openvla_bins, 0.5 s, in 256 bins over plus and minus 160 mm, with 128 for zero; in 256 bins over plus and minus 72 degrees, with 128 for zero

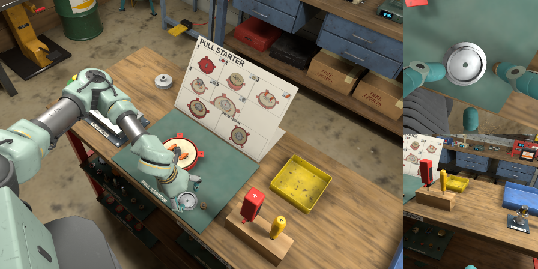R 123 503 421, 42 -62 66, 80 59 5, 142, tips 0 -82 147, 71 41 147, -71 41 147. L -55 183 970, 25 50 83, 90 -43 -1, 61, tips 0 39 147, 33 -19 147, -33 -19 146. Base. Camera 950, 3 -62 -78

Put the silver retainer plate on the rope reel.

128 128 128 128 128 128 255 128 128 128 128 128 128 128 128 128 133 136 146 119 112 141 109 128 128 128 128 128 128 128 128 128 128 128 128
